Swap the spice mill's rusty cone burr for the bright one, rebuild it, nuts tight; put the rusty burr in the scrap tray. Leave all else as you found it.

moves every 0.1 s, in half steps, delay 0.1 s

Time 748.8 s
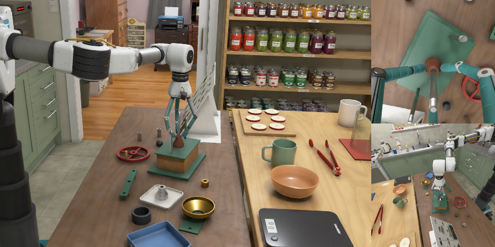C522 R495645587500600500406500534023t500483700i515509699m484509699e433563520

Rt500506498i492495497m508496497
R498502502t500508497i490494496m509495497
Rt500506498i492496497m507496498
Rt500507498i491495497m508496498
Ri490495497
Ri490494497m508495497
hold
R497490503i489494496m509495497
R497476503t500507498
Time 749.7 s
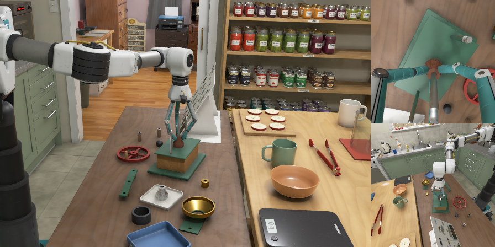C522 R495647587500600500406500534018t500485698i514508699m487508698e433564520

R497454503t500508498m510495497
R497428503t500509497i487493495m511494496
R496410501t500510497i486492495m513493495
R496404501
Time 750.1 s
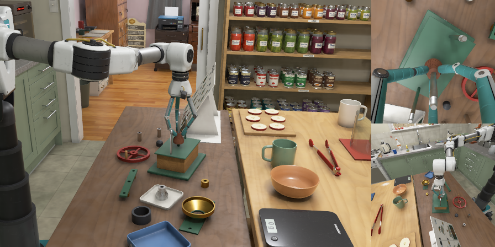C522 R495639587500600500406500534018t500485698i514508699m487507698e433559518

R497402503e502452498
R497402503m513494495e502452502
R497402503
R497402503
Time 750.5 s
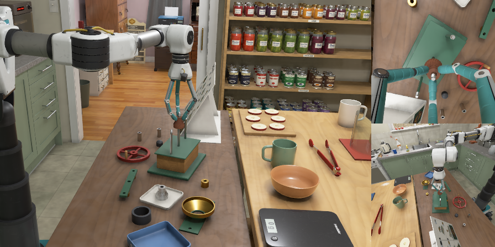C522 R495623587500600500406500534018t500485698i514508699m487507698e433551518

R496406499
R496410491e497456497
R494422464e490458474
R490438424
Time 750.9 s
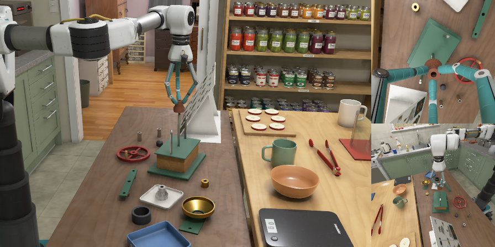C522 R495608586500600500406500534018t500485698i514508699m487507698e433544517

R487460384
R485476356
R484490344e452506384
R481496340e447508387
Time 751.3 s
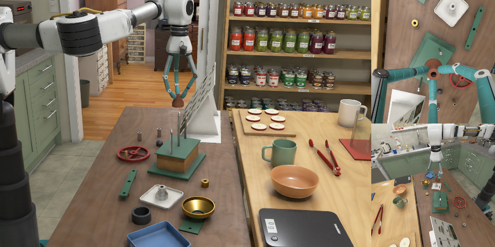C522 R493602563501600500406501534018t500485698i514508699m487507698e427543499

R481496340e442502394
R481496340t500509497i487491495m514494495
R481496340
R482500342
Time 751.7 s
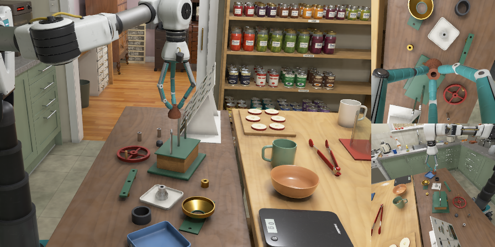C522 R491602538500600500406500534018t500485698i514508699m487507698e416543482

R482506342
R481512340e433508429
R482522342
R482534344
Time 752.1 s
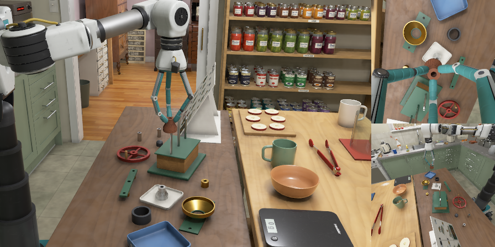C522 R488604507500600500406500534018t500485698i514508699m487507698e405545469

R484548350
R485564356
R485582366e453524465
R486600380
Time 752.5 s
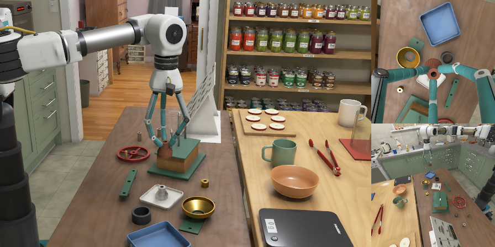C522 R486613485500600500406500534018t500485698i514508699m487507698e396550461

R486618401
R489634423
R492638446
R495632468
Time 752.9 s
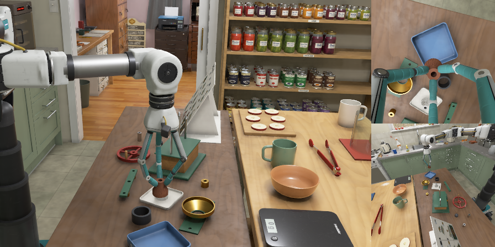C522 R485634468499600500406499534018t500485698i514508699m487507698e393556459

R495610487
R495578497
R496546501
hold
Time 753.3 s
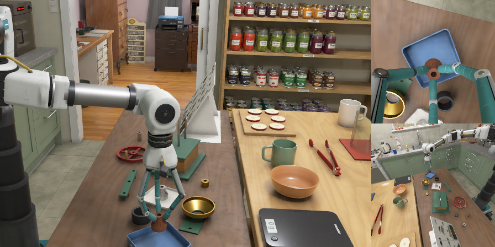C522 R485652465500600500406500534018t500485698i514508699m487507698e393561460

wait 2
R497496503
hold
R497498503
R498508502
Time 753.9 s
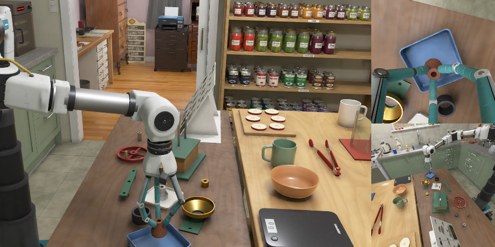C522 R484654465500600500406500534018t500485698i514508699m487507698e393562460

R498524502e508508508
R498542502e513512512
R497552503
R497546503t500508498i486493495m514493494
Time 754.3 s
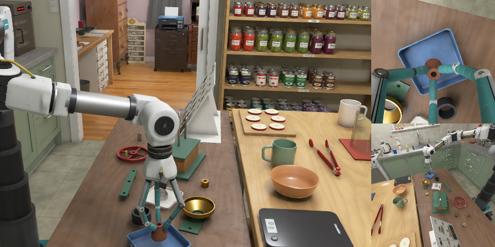C522 R485659465500600500406500534018t500485698i514508699m487507698e395563461

R497534503t500506499i489494497m511495496
R498518500t500502500i496498499m504498499
Rt500500499i501500500m499501501
R497500503t500499499m499501500
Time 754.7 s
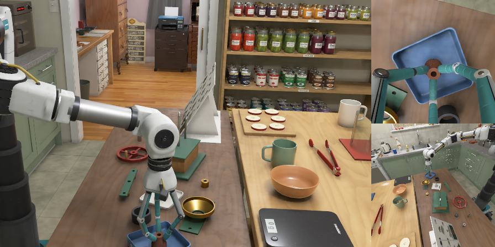C522 R485666465500600500406500534019t500484699i515508699m487508698e396565462

Rt500498500i502501500m499501500
Rt500498500m498501500
Rt500494500i505503500m495503500
Rt500494500i505503500m494503500
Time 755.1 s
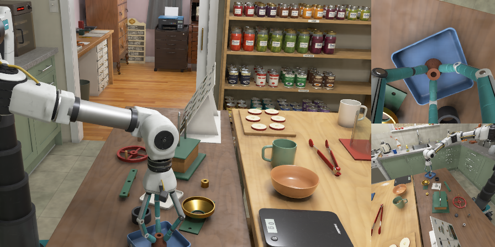C522 R485666465500600500406500534024t500481699i517509699m485509699e396565462

Rt500495501m495503501
R497492503
R497478503i501501500
R497458507
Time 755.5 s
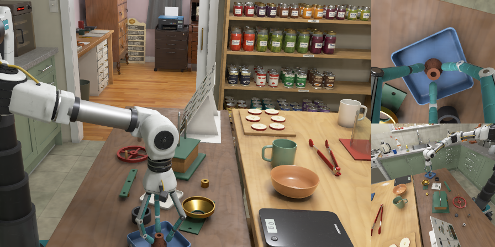C522 R485666465500600500406500534037t500475699i522512699m479512700e395565462

R498438519m499500500
R497432544
R496440583
R493458616e512490508
